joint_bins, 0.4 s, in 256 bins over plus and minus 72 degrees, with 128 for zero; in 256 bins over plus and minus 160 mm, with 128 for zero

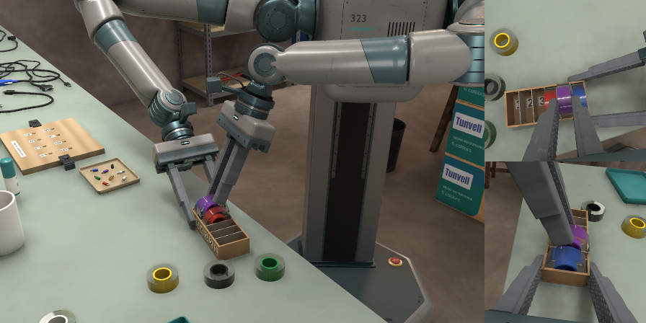R joints 2 101 -46 137 152 20 104, 464 -385 20, 73 38 -57, 46 -89 0, 59. L joints 93 -19 -95 83 -103 66 43, 479 -363 74, 19 -36 -91, -89 -46 0, 18. Torso joints 611. Camera 1261 -296 552, -89 -2 -46, -2 100 0

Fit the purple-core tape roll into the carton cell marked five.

128 128 128 128 128 128 128 115 127 128 127 128 127 127 128 25 128
